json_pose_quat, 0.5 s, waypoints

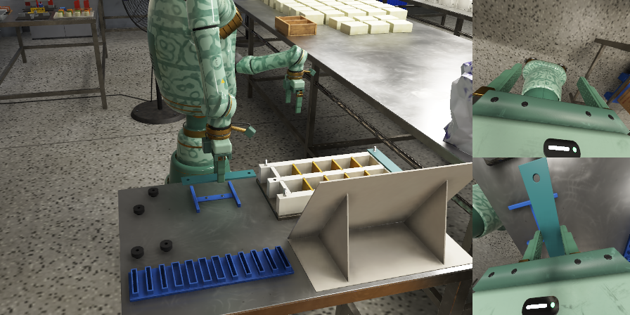R -40 -598 903, -1 0 -100, -1 -100 0, 36. L 411 13 836, 0 0 -100, 0 -100 0, 110. Base. Camera -263 -1676 1545, 22 86 -47, 97 -24 1
{"right": {"position": [-0.040, -0.598, 0.903], "rotation": [0.002, -1.000, 0.007, 0.003], "gripper": 0.036}, "left": {"position": [0.411, 0.013, 0.836], "rotation": [0.001, -1.000, -0.001, 0.000], "gripper": 0.110}, "base": [0.000, 0.000, 0.000]}

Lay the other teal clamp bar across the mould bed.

{"right": {"position": [0.019, -0.601, 0.927], "rotation": [0.003, -0.960, 0.279, 0.004], "gripper": 0.025}, "left": {"position": [0.412, 0.013, 0.836], "rotation": [0.000, -1.000, -0.001, 0.001]}}
